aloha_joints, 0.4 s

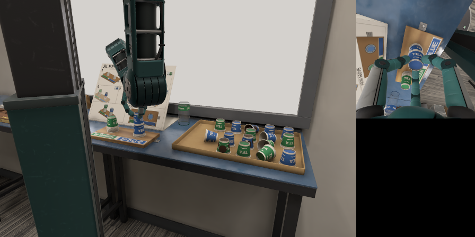R joints -98 -3 119 -35 -93 -126, 100 307 107, 0 1 -100, -82 -57 -1, 30, tips 0 -23 152, 20 12 152, -19 11 152. Torso joints 745. Base. Camera -27 -532 356, 31 90 -31, 94 -33 -1
[-1.715, -0.060, 2.073, -0.615, -1.626, -2.194, 0.20, 0.000, -0.023, 0.152, 0.020, 0.012, 0.152, -0.019, 0.011, 0.152, 0.745, 0.000, 0.000, 0.000]

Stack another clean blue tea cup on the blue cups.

[-1.717, -0.090, 1.975, -0.618, -1.511, -2.111, 0.10, 0.000, -0.018, 0.151, 0.015, 0.009, 0.150, -0.014, 0.008, 0.150, 0.745, 0.000, 0.000, 0.000]
